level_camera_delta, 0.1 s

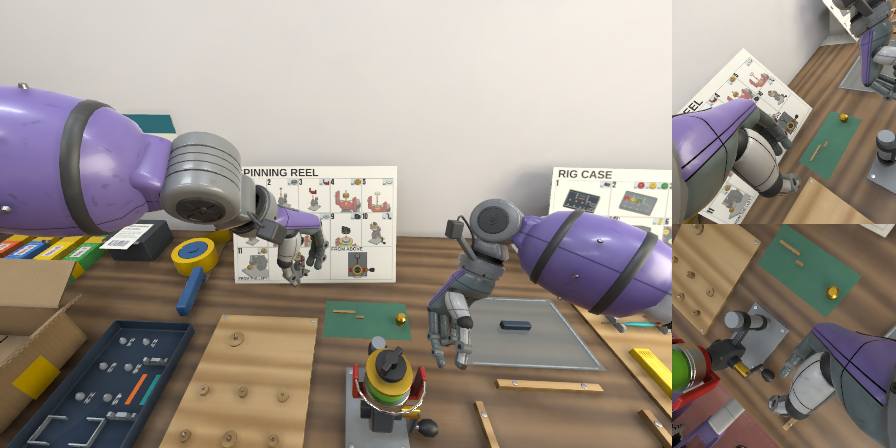R 175 393 211, -17 43 -89, -30 83 46, 15, tips 16 25 124, 16 68 125, 7 43 73, -10 40 65. L -51 302 309, 4 100 -3, -54 0 -84, 33, tips 15 -23 124, 24 -71 125, 6 -71 125, -10 -40 66. Base. Head 3 34. Camera 515, 0 56 83, 100 0 0

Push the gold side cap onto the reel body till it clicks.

R550470516527488502501t500500500i499500500m500500502r500500500 L548530524498500493501t500499500i500500500m500500500r500500499 B500500500 E500500
